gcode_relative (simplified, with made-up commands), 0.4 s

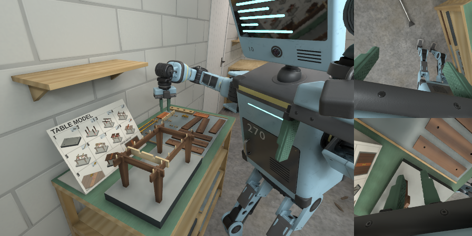R 349 -452 233, 0 0 -100, -100 9 0, 26. L 400 318 440, 0 0 -100, 0 -100 0, 110. Base. Camera 662 416 621, -37 -83 -43, -92 40 1

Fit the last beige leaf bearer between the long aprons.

T1 G91 G1 X-42.6 Y-81.4 Z-22.4 A-0.2 B-0.1 C-11.5 S26.2
